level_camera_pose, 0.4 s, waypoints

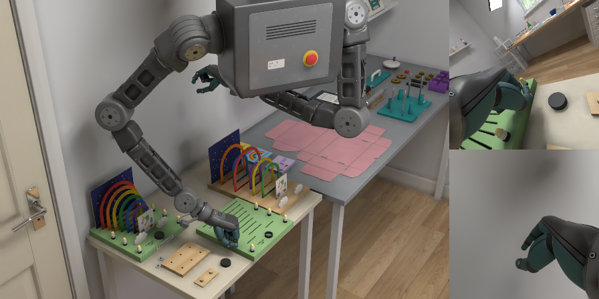R -119 841 1910, -74 61 27, -44 -75 49, 11, tips 15 29 124, 15 65 126, 6 44 74, -10 40 66. L -6 1217 1476, 25 97 -3, -96 25 13, 0, tips 35 -65 102, 21 -42 64, 5 -40 64, -10 -37 59. Base. Camera 1244, -1 50 87, 100 3 0
R470710727426561527456425549011t500500500i500500500m500500500r500500500 L498804619525597497404525513000t500500500i500500500m500500500r500500500 B500500500

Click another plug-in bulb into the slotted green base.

Rr500500499 L498810620524597497404525513000r501499500
